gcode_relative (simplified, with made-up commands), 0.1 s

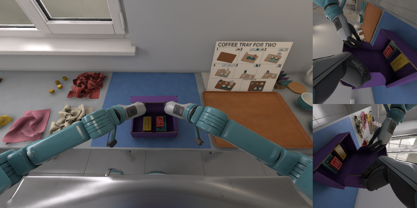R 414 -78 951, 63 -12 -77, 29 95 9, 0, tips 15 40 123, 21 51 124, 5 54 122. L 410 88 950, 62 14 -77, -33 94 -9, 0, tips 16 -39 123, 20 -51 124, 5 -51 123. Base. Head 0 56. Camera 115 0 1427, 56 0 -83, 0 -100 0

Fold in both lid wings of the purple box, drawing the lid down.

T1 G91 G1 X-7.1 Y-1.2 Z-6.7 A0.2 B-4.5 C0.1 S0.0
T2 G91 G1 X-7.3 Y0.9 Z-6.0 A0.0 B-4.5 C-0.9 S0.0
